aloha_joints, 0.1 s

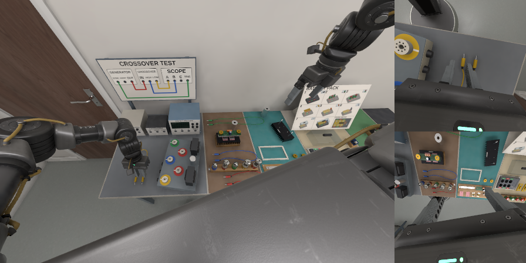R joints -5 134 -11 121 -52 28 128, 348 -529 1284, 0 0 -100, 0 -100 0, 110. L joints 78 14 -120 89 -69 5 -38, 413 179 929, -30 12 -95, 38 93 0, 26. Torso joints 935. Base. Camera 118 -24 1620, 54 -20 -82, -34 -94 0
[1.368, 0.251, -2.088, 1.547, -1.200, 0.079, -0.655, 0.24, -0.089, 2.330, -0.194, 2.108, -0.903, 0.494, 2.240, 1.00, 0.935, 0.000, 0.000, 0.000]

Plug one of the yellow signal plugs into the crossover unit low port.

[1.322, 0.257, -2.100, 1.442, -1.177, 0.110, -0.680, 0.24, -0.088, 2.329, -0.196, 2.106, -0.903, 0.494, 2.237, 1.00, 0.935, 0.000, 0.000, 0.000]
